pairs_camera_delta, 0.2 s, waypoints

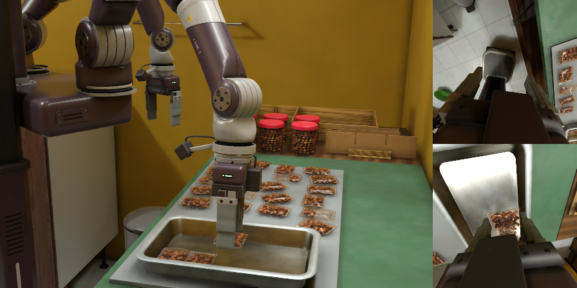R 22 148 891, -4 99 15, -20 14 -97, 65. L -150 -74 1539, -1 97 26, 70 19 -68, 94. Base. Camera 1248, 1 -97 -26

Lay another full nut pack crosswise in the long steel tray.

R: position x=-1 y=+2 z=-3 rotation rx=-1.0 ry=+2.0 rz=+0.6 grip=-10 | L: position x=+0 y=+0 z=+0 | base forward=+0 left=+0 turn_left=+0.0
